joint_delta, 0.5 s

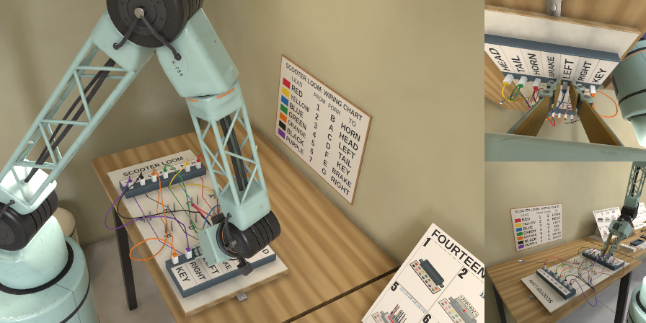R joints 81 32 133 36 52 14, 247 -372 75, 40 51 -76, -79 61 0, 24. Torso joints 17. Camera -566 -784 1029, 75 30 -59, 39 -92 4

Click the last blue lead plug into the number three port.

R515467472464552526500
